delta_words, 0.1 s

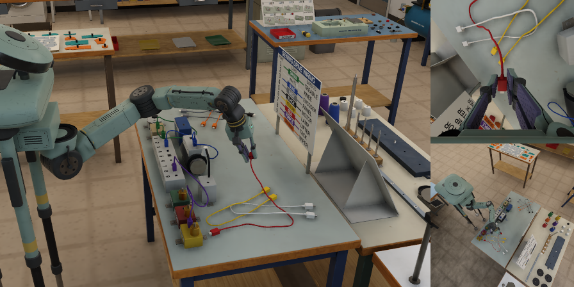R 135 880 1509, 35 92 16, -92 31 23, 18. Base. Camera 1060, 1 49 87, 100 -1 0

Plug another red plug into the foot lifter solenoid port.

R right 2 up 18 away 2 tipaway 4 cw 8 tipright 3 close 9
